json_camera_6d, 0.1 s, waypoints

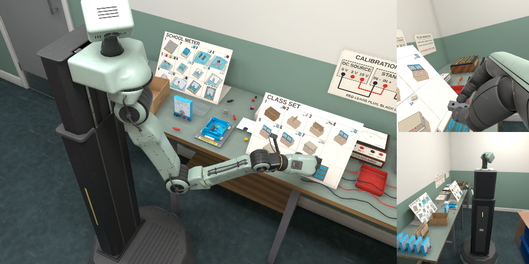R 471 115 1366, 61 3 79, 78 16 -60, 1, tips 20 42 148, 22 70 150, 8 54 76, -13 51 68. Base. Camera 1947, 2 -73 -68
{"arm": {"position": [0.471, 0.115, 1.366], "rotation": [0.148, -0.986, -0.072, 0.781, 0.161, -0.603], "gripper": 0.001, "thumb": [0.020, 0.042, 0.148], "index": [0.022, 0.070, 0.150], "middle": [0.008, 0.054, 0.076], "ring": [-0.013, 0.051, 0.068]}, "base": [0.000, 0.000, 0.000]}

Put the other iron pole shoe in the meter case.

{"arm": {"position": [0.361, 0.075, 1.411], "rotation": [0.140, -0.987, -0.081, 0.784, 0.160, -0.600], "gripper": 0.000, "thumb": [0.023, 0.053, 0.145], "index": [0.024, 0.059, 0.146], "middle": [0.008, 0.054, 0.077], "ring": [-0.013, 0.052, 0.069]}, "base": [0.000, 0.000, 0.001]}
